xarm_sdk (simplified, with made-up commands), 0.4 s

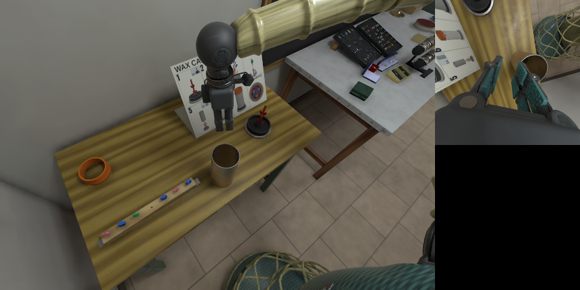R 650 -144 248, -11 -8 -99, -76 65 3, 30. Base. Camera 414 147 707, 35 -40 -85, -69 -72 6
arm.set_servo_cartesian([650.2, -143.7, 247.6, 178.2, -7.8, -130.6])
arm.set_gripper_position(229)
base.move(0.0, 0.0, 0.0)

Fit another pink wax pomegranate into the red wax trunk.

arm.set_servo_cartesian([646.3, -68.5, 227.9, 177.9, -14.1, -147.0])
base.move(0.1, 0.0, 0.0)
